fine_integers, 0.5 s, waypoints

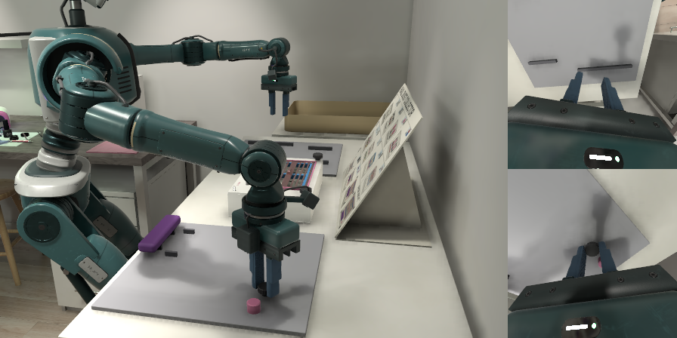R 358 -673 32, 0 0 -100, 50 -87 0, 25. L 606 188 132, 0 0 -100, -73 68 0, 36. Base. Camera 208 -1338 462, 19 93 -32, 98 -20 -2
35826,-67261,3214,-30318,-8098,-48,2489,60608,18787,13156,12577,-28764,21,3573,0,0,0

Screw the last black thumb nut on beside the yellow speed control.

37138,-59780,8383,-29269,-11234,-34,0,60597,18808,13169,12577,-28765,27,3573,-9,-21,-4
